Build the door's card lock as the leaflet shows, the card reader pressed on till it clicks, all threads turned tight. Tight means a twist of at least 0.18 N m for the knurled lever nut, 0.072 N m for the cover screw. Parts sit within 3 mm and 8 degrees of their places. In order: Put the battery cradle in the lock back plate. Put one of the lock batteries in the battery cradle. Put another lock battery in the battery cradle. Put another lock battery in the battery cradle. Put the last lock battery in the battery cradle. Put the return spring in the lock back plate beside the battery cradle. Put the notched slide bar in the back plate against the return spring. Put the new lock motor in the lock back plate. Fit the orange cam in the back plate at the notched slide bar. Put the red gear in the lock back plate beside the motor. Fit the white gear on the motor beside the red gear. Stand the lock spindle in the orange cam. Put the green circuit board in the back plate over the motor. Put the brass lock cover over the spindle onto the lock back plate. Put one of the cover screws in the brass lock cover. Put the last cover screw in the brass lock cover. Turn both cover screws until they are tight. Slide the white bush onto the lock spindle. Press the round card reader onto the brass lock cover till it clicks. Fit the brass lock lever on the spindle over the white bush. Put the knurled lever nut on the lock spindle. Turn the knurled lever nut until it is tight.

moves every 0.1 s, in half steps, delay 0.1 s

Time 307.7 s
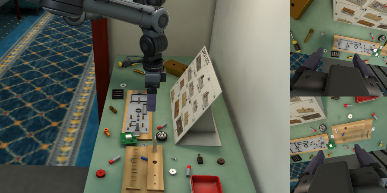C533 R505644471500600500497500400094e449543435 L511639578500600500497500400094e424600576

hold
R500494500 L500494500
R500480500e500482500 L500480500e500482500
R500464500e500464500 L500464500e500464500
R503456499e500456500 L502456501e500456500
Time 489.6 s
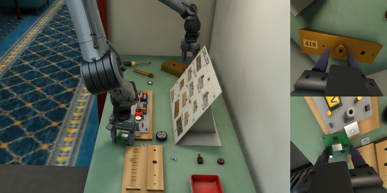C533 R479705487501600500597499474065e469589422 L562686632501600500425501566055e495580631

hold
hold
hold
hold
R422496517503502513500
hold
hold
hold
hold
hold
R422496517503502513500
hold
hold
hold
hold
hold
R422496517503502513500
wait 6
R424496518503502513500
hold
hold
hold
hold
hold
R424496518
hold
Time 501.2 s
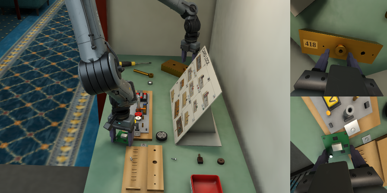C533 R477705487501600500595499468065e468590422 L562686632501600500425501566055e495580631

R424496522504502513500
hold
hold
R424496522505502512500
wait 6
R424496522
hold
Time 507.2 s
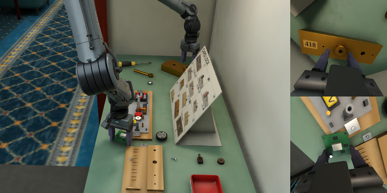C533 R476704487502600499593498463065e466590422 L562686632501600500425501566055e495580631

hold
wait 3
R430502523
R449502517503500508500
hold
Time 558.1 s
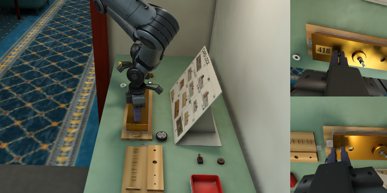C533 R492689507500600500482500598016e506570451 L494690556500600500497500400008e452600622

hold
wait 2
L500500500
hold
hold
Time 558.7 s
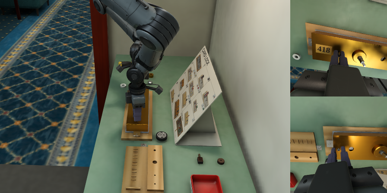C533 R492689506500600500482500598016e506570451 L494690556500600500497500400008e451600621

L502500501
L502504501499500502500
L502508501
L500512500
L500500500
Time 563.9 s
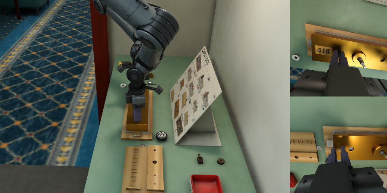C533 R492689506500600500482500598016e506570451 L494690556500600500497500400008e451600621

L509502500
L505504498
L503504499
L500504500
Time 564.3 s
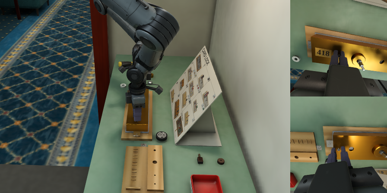C533 R492689506500600500482500598016e506570451 L496691556500600500497500400008e452600621

L500504500
hold
hold
L497502501
L495502502
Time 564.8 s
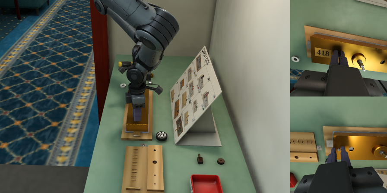C533 R492689506500600500482500598016e506570451 L496691556500600500497500400008e452600621

L493500501
L491500500
L488500501
L487500500
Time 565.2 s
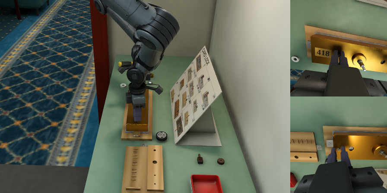C533 R492689506500600500482500598016e506570451 L495691556501600500497500400008e452600621

hold
hold
hold
L488504501
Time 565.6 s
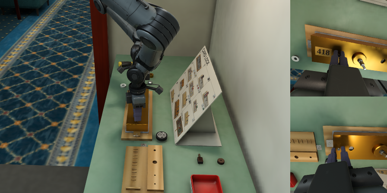C533 R493689506500600500482500598016e506570451 L495691556501600500497500400008e452600622

hold
L486504502
L486504502
hold
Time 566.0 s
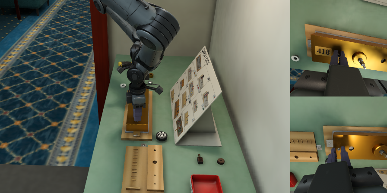C533 R493689506500600500482500598016e506570451 L494691556501600499497499400008e451599622

L488504501
hold
L491504500
L497504501
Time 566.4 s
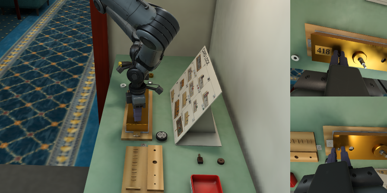C533 R493689506500600500482500598016e506570451 L494691556501600500497500400008e451599622

L502504501
L504504500
hold
L500498500
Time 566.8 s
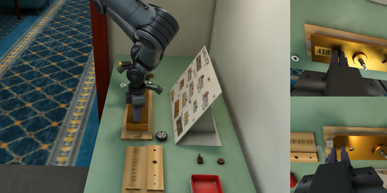C533 R492689506500600500482500598016e506570451 L494691556500600500497500400008e452600621

hold
L500500500
L500502500
hold
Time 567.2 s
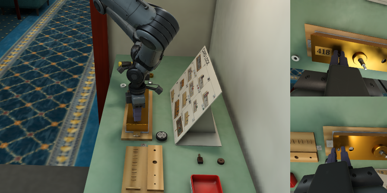C533 R492689506500600500482500598016e506570451 L494691556500600500497500400008e452600621

L498504499
L500504500500500500510
L500502500500500500508
hold
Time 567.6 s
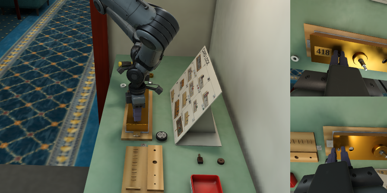C533 R492689506500600500482500598016e506570451 L494692556500600500497500400008e452600621

hold
hold
hold
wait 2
L500480500500492500500
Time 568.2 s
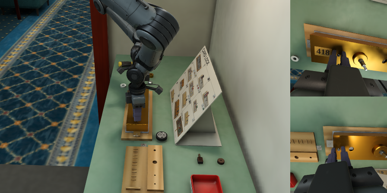C533 R492689506500600500482500598016e506570451 L494692556500600500497500400016e452600621

L500462500500482500500e479504496
L498472499500462500500
L500488500500444500500
L498496499500436500500
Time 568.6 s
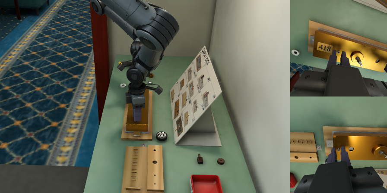C533 R492689506500600500482500598016e506570451 L494687556501600500513500401016e447601620

L500498500500432500500
L502500501500432500500
L500500500500432500500
L500500500500432500500e471502486
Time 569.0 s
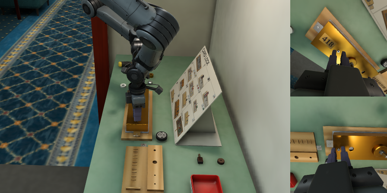C533 R492689506500600500482500598016e506570451 L494686556500600500564500424016e435603614

L500502500500434500500
L502508501500434500500
L500512500500438500500
L497512501500450500500
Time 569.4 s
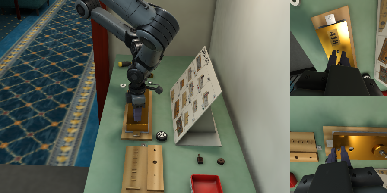C533 R492689506500600500482500598016e506570451 L494687556500600499592500460016e431603611

L500508500501466498500
L500504500501482498500
hold
hold
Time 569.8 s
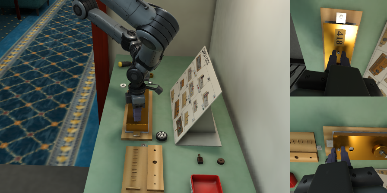C533 R492689506500600500482500598016e506570451 L494689556500600500599500487016e429603610

hold
R502508501 L501508498
R503514499e487514496 L501516498500502500500
R500514500e483518489 L498516499
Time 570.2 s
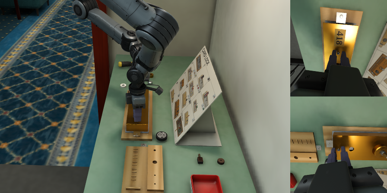C533 R493690507500600500482500598016e506570451 L494690556501600500599499487016e429603610

R499512497e487514491 L498512499
R500508500
hold
hold
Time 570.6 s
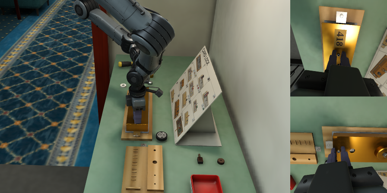C533 R493692506500600500482500598016e503573449 L494692556500600500599500486016e430603610

R498500499500500500484 L500500500500500500484
hold
hold
hold
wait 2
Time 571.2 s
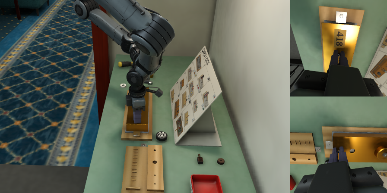C533 R492692506500600500482500598008e503573449 L494692556500600500599500486008e430603610

R500500500500508500500 L500500500500508500500
R500500500500546500500 L500500500500544500500e523500516
R500500500500584500500 L500500500500584500500
R500500500500600500500 L500500500500602500500
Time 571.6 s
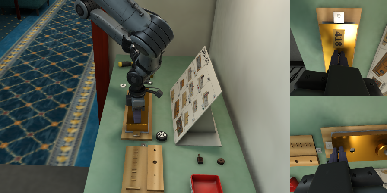C533 R492692506500600500497500600008e502575448 L494692556500600500596500472008e432603611

R500500500500604500500 L501500498500606500500e559492534
R500500500500606500500 L501500498500606500500
R500500500500604500500 L501500498500606500500
R500500500500604500500e457528483 L501500498501606498500e571484529
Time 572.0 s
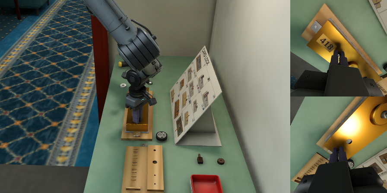C533 R493692506500600500576500566008e490584441 L494692556500600500539500408008e448601619

R500500500500606500500 L501500498501606498500
R500500500500606500500 L501500498500606500500
R500500500500604500500 L501500498500606500500
R500500500500604500500e453524492 L501500498498606499500e567476513
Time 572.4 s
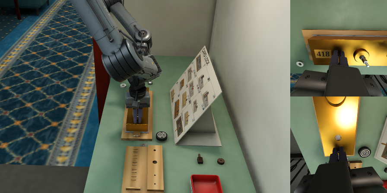C533 R493692507500600500600500501008e482589438 L494692556500600500470500405008e459598623

R500500500500606500500 L501500498498606499500
R498500499500604500500 L499500497501604498500
R498500499500604500500 L499500497501604498500
R498500499500604500500 L499500497500604500500
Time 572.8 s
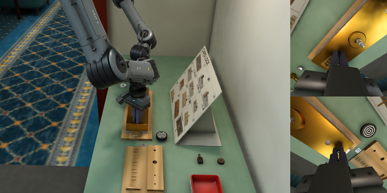C533 R493692506500600500570500429008e470594437 L494692556500600500410500455008e472593625

R498500499500604500500e442522509 L499500497500604500500e556472495
R498500499500604500500 L499500497500606500500
R498500499500606500500 L499500497500606500500
R497500501500606500500 L499500497498604499500
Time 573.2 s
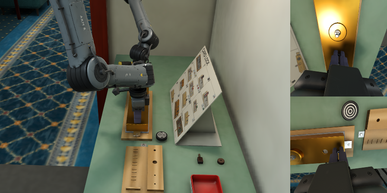C533 R493692506500600500498500400008e456599439 L494692556500600500406500534008e484587624

R497500501500604500500e440514521 L499500497500604500500
R497500501500604500500 L499500497500604500500
R497500501500604500500 L499500497500604500500
R497500501500604500500 L499500497500606500500e547470474
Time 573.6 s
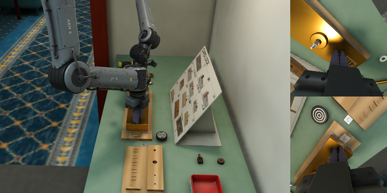C533 R493692506500600500426500433008e442603443 L494692556500600500458500591008e494581621

R497500501500596500500 L499500497498598499500
R497500501500560500500 L498500499498560499500
L498500499500520500500
R499500502500502500500
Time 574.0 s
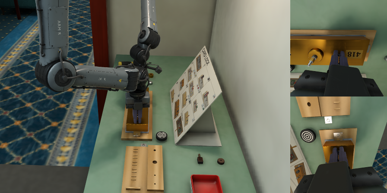C533 R493692506500600499400500492008e432604449 L494692556500600500523500597008e502576616

hold
hold
hold
L496500498
hold
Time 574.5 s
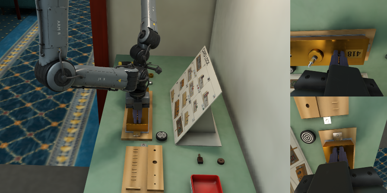C533 R493692506500600499400500493008e432604449 L494692556500600500524500597008e502576616

hold
R499500502502500501510 L497500496500500500510
R499500502502500501508 L497500496500500500508
hold
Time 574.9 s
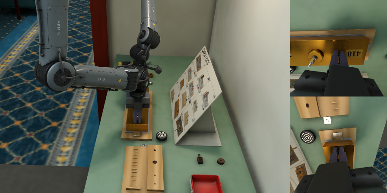C533 R493692506500600500400500493008e432604449 L494692556501600500524500597008e502576616

hold
L499500502
hold
R501500498500476500500e518498487 L500500500500476500500
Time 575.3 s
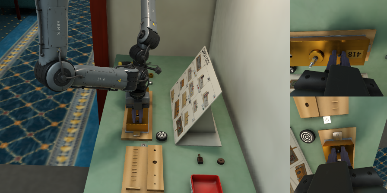C533 R492692506500600500400500493016e432604450 L494692556500600500524500597016e502576616

R501500498500434500500 L500500500499434502500
R504498497500404500500 L502500501499404502500
R500500500500396500500 L501500503500396500500
R500500500500396500500e563490473 L500500500500396500500e460526518
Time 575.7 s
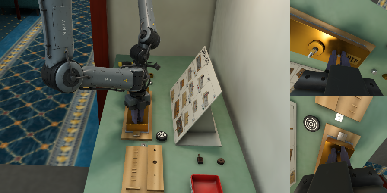C533 R493692506500600500418500443016e438603445 L494692556500600500471500596016e497579619

R501500498500396500500 L500500500500394500500
R503500499499396502500 L503500499500394500500
R497500501499396502500e567482487 L500500500500396500500
R499500502500396500500 L500500500500396500500
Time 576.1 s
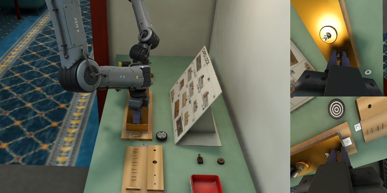C533 R493692506500600500484500401016e452601440 L494692556500600499411500546016e487585623

R501500498500396500500 L500500500500396500500
R500500500499396502500 L499500502500396500500e453524504
R499500502499396502500 L500500500500394500500
R501498503501396503500 L503500499500394500500
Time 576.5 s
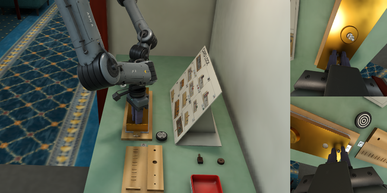C533 R493692506501600499560499420016e466596437 L494692556500600500405500468016e476591625

R500500500501396503500e559470503 L498500499500396500500
R500500500500396500500 L500500500500396500500
R500500500500396500500 L503500499500396500500
R499500502500396500500 L498500499500396500500e442520487
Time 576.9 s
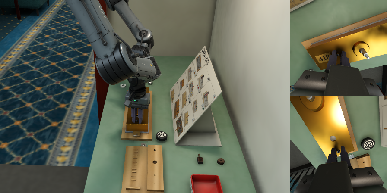C533 R493692506500600500599500487016e479590438 L494692556500600500457500410016e463596624

R500500500500396500500 L498500499500396500500
R500500500500394500500e552468517 L500500500500396500500
R500498500500396500500 L500500500500396500500
R500498500500396500500 L500500500498396499500
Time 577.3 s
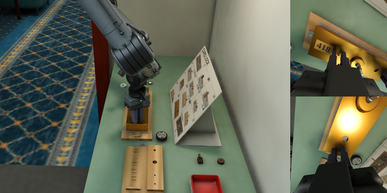C533 R493692506501600500578500563016e490584441 L494692556500600500535500406016e449600620

R499500502499394502500 L501500498498396499500e444508474
R499500502499394502500 L500500500500396500500
R502500501500396500500 L502500501503396499500
R499500497500420500484e532472525 L498500499500420500484
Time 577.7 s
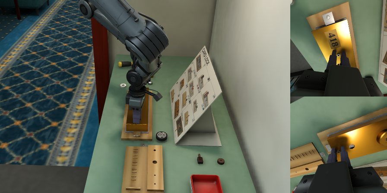C533 R493692507500600499509500600016e499577446 L494692556500600499592500461016e436603613

R499500497500462500500 L498498499500462500500
L502498501501492498500
L503500499
hold
